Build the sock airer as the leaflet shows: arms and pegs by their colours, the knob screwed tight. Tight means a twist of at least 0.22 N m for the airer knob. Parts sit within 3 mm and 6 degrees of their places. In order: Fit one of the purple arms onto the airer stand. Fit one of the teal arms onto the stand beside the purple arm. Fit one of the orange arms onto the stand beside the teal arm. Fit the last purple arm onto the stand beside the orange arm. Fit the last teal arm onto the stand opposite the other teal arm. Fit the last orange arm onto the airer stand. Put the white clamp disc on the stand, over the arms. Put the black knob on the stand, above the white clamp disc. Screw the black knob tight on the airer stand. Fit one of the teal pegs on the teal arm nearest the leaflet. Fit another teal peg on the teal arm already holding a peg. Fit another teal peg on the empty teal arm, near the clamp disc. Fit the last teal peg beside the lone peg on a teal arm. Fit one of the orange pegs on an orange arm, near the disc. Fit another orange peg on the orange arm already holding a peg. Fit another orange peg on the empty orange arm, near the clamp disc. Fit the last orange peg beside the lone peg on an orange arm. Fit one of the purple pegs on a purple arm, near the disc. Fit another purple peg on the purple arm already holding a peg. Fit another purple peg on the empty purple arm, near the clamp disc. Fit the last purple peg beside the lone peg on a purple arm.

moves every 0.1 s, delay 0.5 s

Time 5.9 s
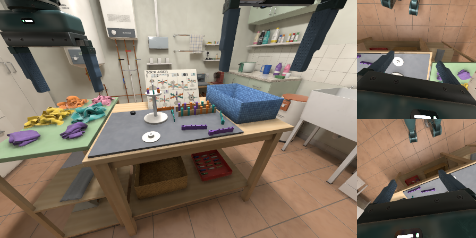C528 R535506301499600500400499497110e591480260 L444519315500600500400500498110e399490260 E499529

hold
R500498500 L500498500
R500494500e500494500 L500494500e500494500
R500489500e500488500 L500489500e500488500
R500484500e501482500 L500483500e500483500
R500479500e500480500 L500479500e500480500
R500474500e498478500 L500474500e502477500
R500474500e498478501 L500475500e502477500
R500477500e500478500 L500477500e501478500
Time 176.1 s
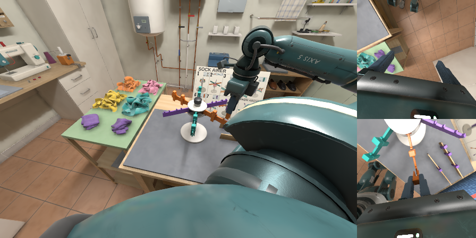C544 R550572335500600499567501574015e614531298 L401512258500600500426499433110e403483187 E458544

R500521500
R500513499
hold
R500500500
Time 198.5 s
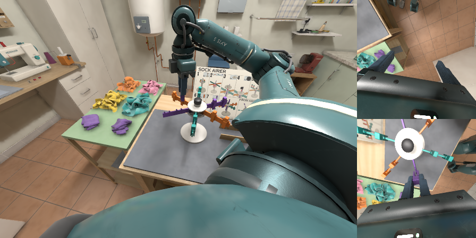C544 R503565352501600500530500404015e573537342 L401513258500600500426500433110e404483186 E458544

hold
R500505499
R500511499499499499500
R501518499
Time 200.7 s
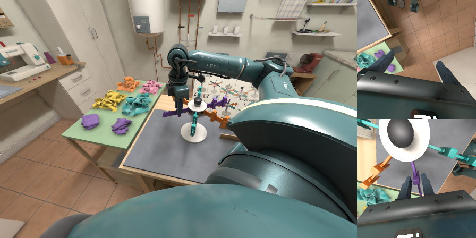C544 R502583352501600500531500405026e575542341 L401513258500600500426499433110e403483186 E458544

R565506505499455500500
R564514505500453500500
R561523505500453500500e543499455
R557528505499454499500
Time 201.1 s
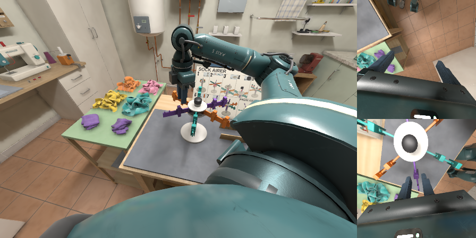C544 R509569353500600500546500411026e581538338 L401513258500600500426500433110e404483187 E458544

R555532506500455500500
R555535505500455500500
R555535505500455500500e518497463
R554534505500455500500e513499469
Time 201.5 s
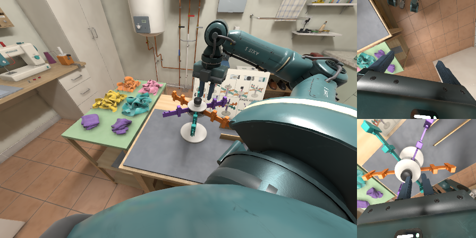C544 R537572355500600500590500457026e602538319 L401513258500600500426500433110e403483187 E458544

R554535505500455500500e510498473
R554535505500455500500e507498479
R556536505500454500500e505502484
R554535505501456500500e504503487
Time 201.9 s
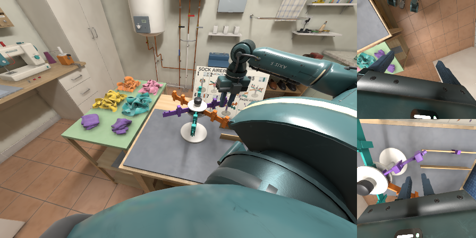C544 R560587357500600499598500522026e613536302 L401512258500600500426500433110e403483187 E458544

R544533504501463500500e502502493
R532528503500472499500e500504501
R517519501500485499500e500503501
R505508501500495500500
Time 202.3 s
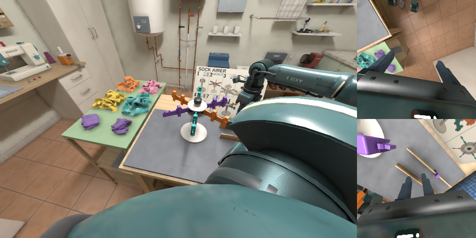C544 R587604360500600499558501582026e616536293 L401513258500600500426500433110e403483187 E458544

R500503500
hold
hold
hold
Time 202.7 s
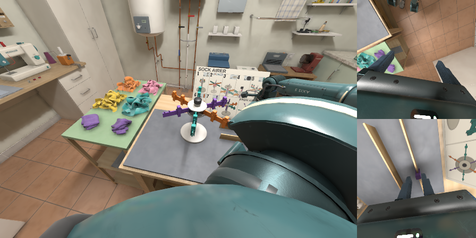C544 R601615361500600500522500598026e616538291 L401513258500600500426500433110e403483186 E458544

R500502499
R500505498501501500500
R500510498
R500513500
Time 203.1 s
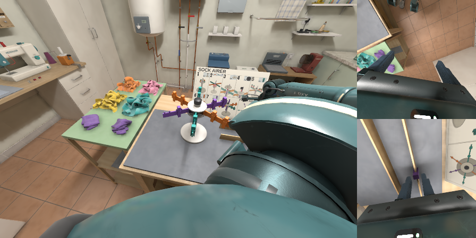C544 R601617361500600500520500598026e616538292 L401513258500600500426500433110e403483186 E458544

R500514500
R500511500
R501506500
hold
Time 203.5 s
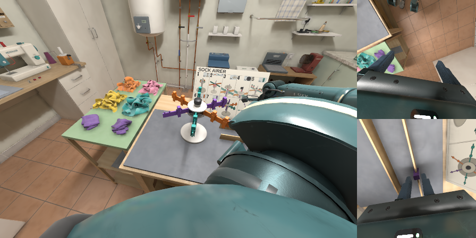C544 R601619361500600501521499598026e616538292 L401513258500600500426500433110e403483186 E458544

hold
R499500500500500500474
hold
R500500500
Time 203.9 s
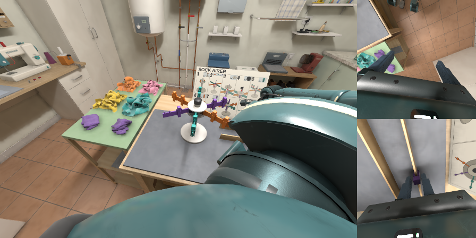C544 R601624361500600501521499598026e616539293 L401513258500600500426500433110e403483186 E458544

hold
hold
hold
R500487500
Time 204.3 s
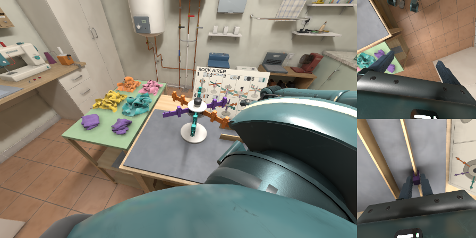C544 R601624361500600501521499598015e616539293 L401513258500600500426499433110e403483186 E458544

R498473500e502499492
R490460499500498500500
R478453498500496500500
R466452496499495500500
R457457495499494500500e499498504
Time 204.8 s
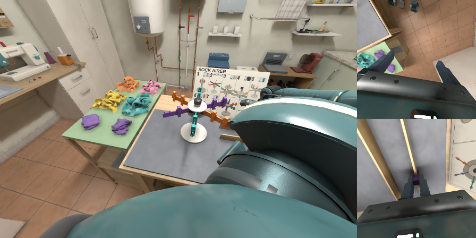C544 R601620361500600501521499598015e616538293 L401513258500600500426499433110e403483186 E458544

R453459495500493500500e497502511
R452459495500493500500
R452459495499493500500
R452460495499492500500
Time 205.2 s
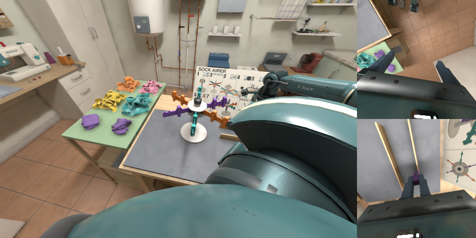C544 R593603360500600501517499599015e617535290 L401513258500600500426499433110e403483187 E458544

R451459495500492501500
R451460495500493501500
R449464495499493500500e477506544
R446470495499493500500
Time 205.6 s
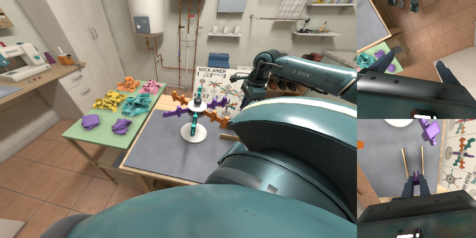C544 R573585357501600501506499600015e615535296 L401513258500600500426499433110e403483187 E458544

R443478494500492500500
R440486493500492501500
R438493493500493501500
R437498493500493500500
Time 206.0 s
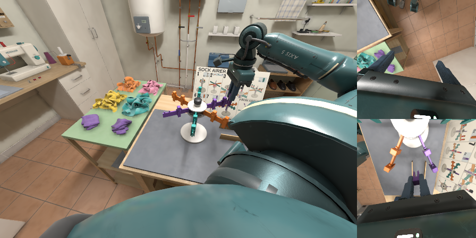C544 R549566355501600500494500600015e608536311 L401513258500600500426499433110e403483187 E458544

R437500493500493500500e448499535 Le499500500
R437501493500493501500e448492528
R437503493500492501500e449484522
R442508493500493501500e456482515
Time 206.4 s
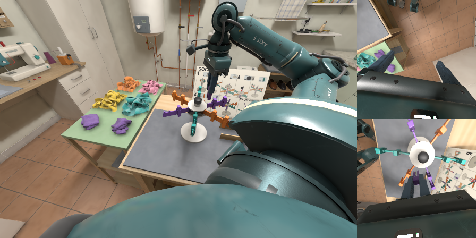C544 R526561352500600500484500599015e591538331 L401512258500600500426499433110e403483187 E458544

R462521496500496501500
R485531499500498501500
R498526500
R501512500
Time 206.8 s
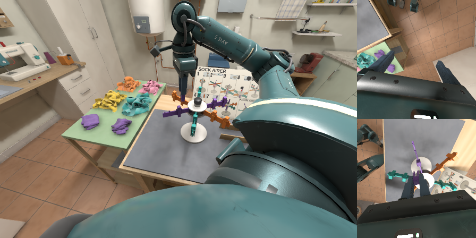C544 R500562349501600500473500596015e568536344 L401513258500600500426499433110e403484186 E458544

hold
R499501500
hold
hold
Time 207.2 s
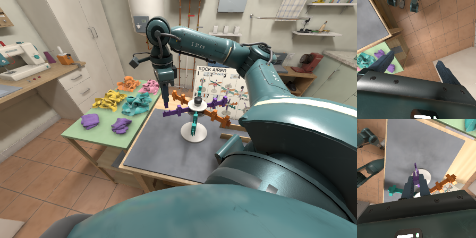C544 R489570348500600500469500595015e561535346 L401512258500600500426499433110e403483187 E458544

hold
R501504500
R502509500
R502517500
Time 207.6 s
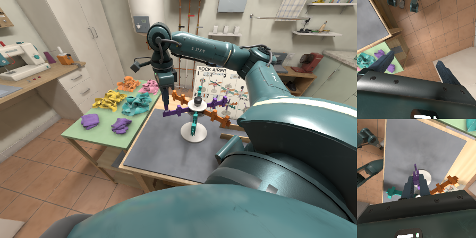C544 R489571348500600500469500595015e562535346 L401512258500600500426499433110e403483187 E458544

R501522500500499500500
R501525500
R500522500
R500513500
hold
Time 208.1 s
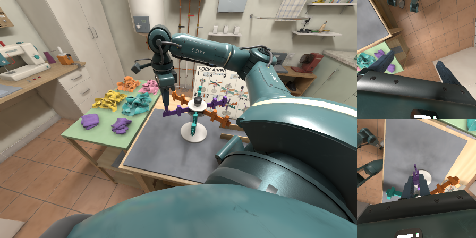C544 R490574348500600500469500595015e563536346 L401512258500600500426500433110e403483187 E458544

hold
R500501500500500500511
hold
hold
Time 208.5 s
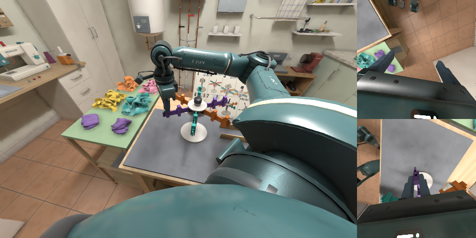C544 R490584348500600500468500595015e564539346 L401512258500600500426500433110e403483187 E458544

hold
hold
hold
R500486500
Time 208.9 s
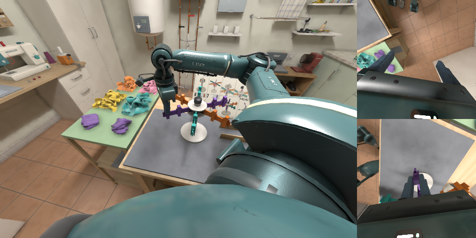C544 R490584348500600500468500595024e564540346 L401512258500600500426500433110e403483187 E458544

R497472497500500500509
R483469484
R469475469500500500540e465487508
R460482458500500500540e453485507
R456487453500500500540
R455492452499500500540
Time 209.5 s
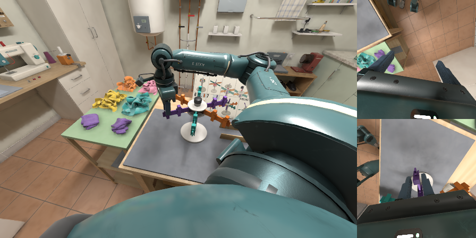C544 R489578348500600500469500595031e563538346 L401512258500600500426499433110e403483187 E458544

R455493453499500500540
R461497459500500500539
R469501467
R483503482
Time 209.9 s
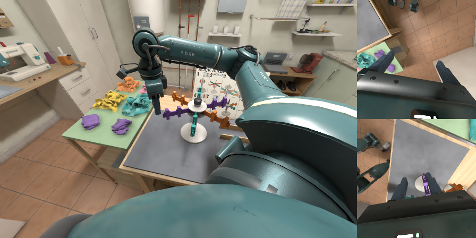C544 R476571334500600501468499595057e545533349 L401513258500600499426499433110e403484187 E458544

R495504494499500501500
R500503500
hold
R500500500500500500500
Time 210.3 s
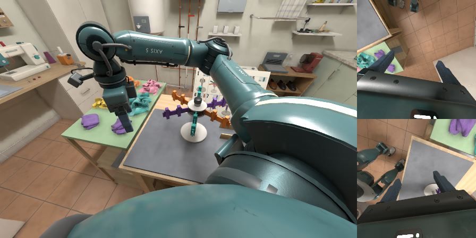C544 R459568316500600501468500595093e523530346 L401512258500600500426499433110e404483187 E458544

hold
hold
hold
hold
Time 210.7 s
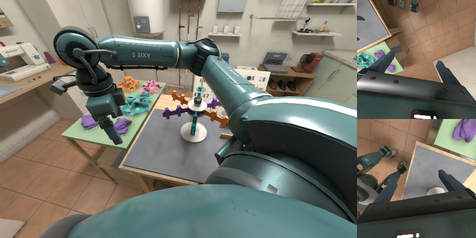C544 R456570313500600500469500595109e521531346 L401512258500600500426499433110e403483187 E458544

hold
hold
hold
hold
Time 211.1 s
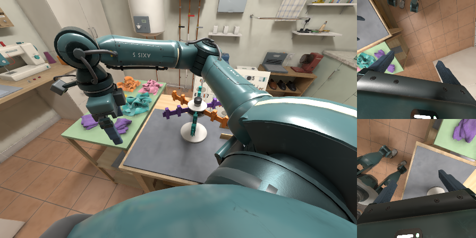C544 R456570313500600500469500595109e521531346 L401512258500600500426499433110e403483187 E458544

hold
hold
hold
hold
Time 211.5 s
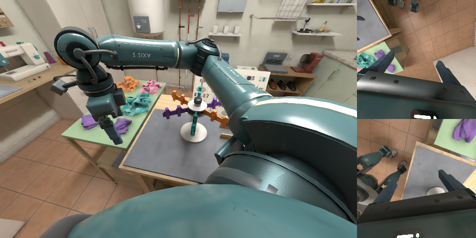C544 R456570313500600500469500595109e521531346 L401512258500600500426500433110e403483187 E458544

done
